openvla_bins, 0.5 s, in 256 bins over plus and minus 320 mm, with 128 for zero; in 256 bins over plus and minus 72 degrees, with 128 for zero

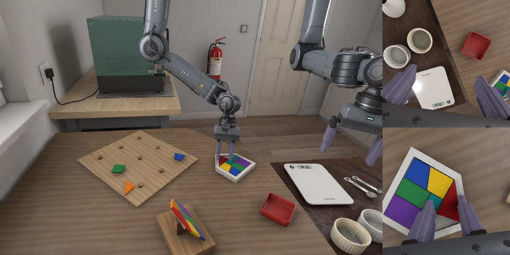R 130 116 877, -8 98 17, -100 -8 4, 37. L 398 65 565, -10 88 46, -91 -27 31, 94. Base. Camera 555, 4 -88 -48

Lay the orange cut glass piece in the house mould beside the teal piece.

127 127 127 128 130 129 142 128 128 128 128 128 128 255 128 128 128
